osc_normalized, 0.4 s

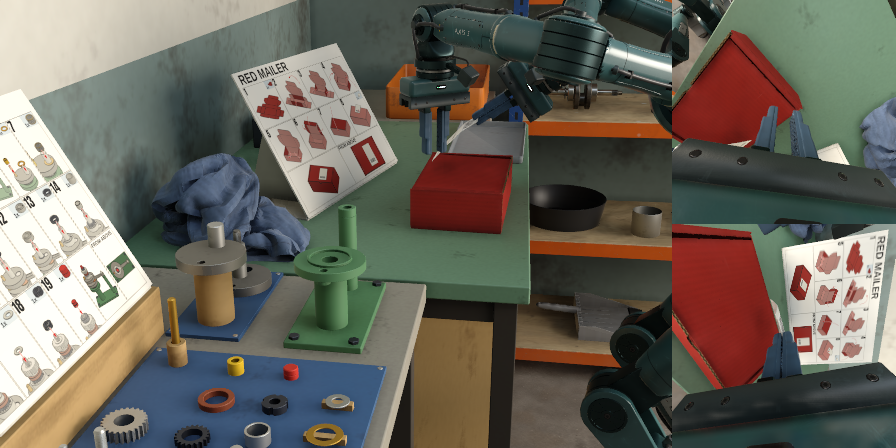R 436 182 176, 80 20 -57, 55 14 82, 0. L 466 329 153, 0 -1 -100, 65 76 -1, 18. Base. Camera -73 1622 523, 47 -81 -34, -87 -49 -3

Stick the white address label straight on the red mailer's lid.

[-0.066, -0.019, -0.197, 0.000, 0.000, 0.000, 1.00, 0.048, -0.249, -0.104, 0.000, 0.000, 0.000, 0.68, 0.000, 0.000, 0.000]
